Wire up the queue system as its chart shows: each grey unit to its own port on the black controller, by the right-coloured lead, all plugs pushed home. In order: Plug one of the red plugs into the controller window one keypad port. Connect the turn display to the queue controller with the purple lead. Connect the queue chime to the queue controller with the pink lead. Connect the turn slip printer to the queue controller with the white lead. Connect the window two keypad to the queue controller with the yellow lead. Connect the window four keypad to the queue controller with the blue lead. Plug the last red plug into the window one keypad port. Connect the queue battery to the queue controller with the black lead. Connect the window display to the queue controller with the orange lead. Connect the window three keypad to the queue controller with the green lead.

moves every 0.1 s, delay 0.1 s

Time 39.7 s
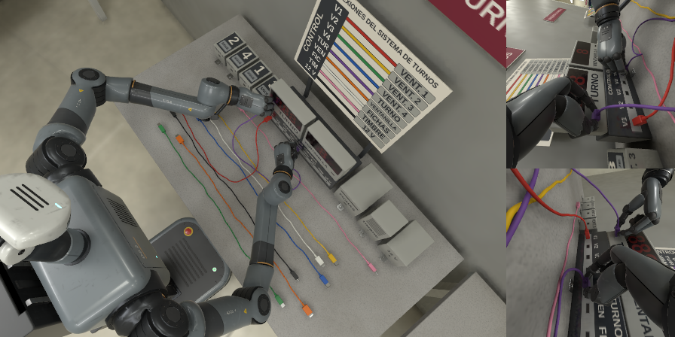C572 R537781355560565547463471588004t513531623i525559624m506545563r486543556e500739230 L513757390559569543423530557006t513471623i524443624m506455563r486457557e383711378

hold
L507504507500501500500
hold
hold
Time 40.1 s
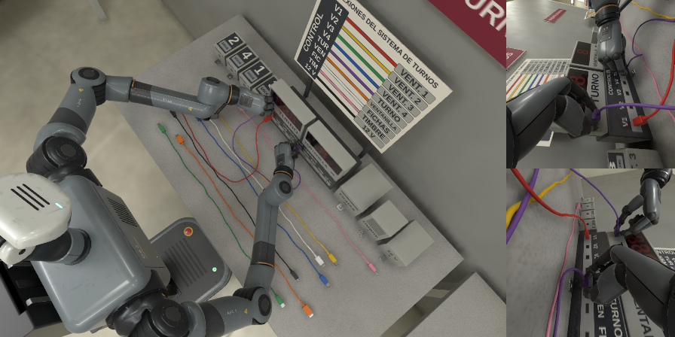C572 R537780355560565547462471588005t513531623i525559624m506545563r486543556e500739229 L514757390559569542424530558006t514472623i524443624m506455563r486457557e383710379

R506502503t504517495i499485494 L505502504t504483495i499515494
R502501501t501506499i499495499 L502501502t501494499i499505498
R501500501t500499500i500501500 L501500501t500501500i500499500
R500498500t500499500 L500498500t500501500i500499500
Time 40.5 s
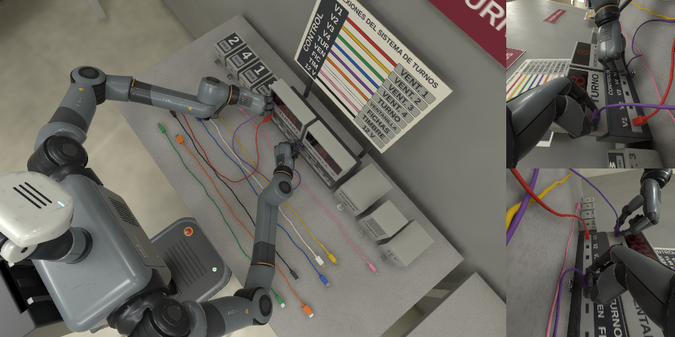C572 R537780355560565547462471588005t513530623i525559624m506545563r486543556e500739228 L513757390559569542424530558006t514472623i524443624m506455563r486457557e382710379

R499493499t500498500i500502500 L500493499t500502500i500498500
R498487498t500498500i500502500 L498488498t500502500i500498500
R494482495t501495500i501505500m500500502r500499502 L496484496t501505500i501493500m500501502r500501502
R490480488t502495500i500506500m500499505r500499505e514487484 L493484495500499500500t502504500i501492500m500501505r500501505
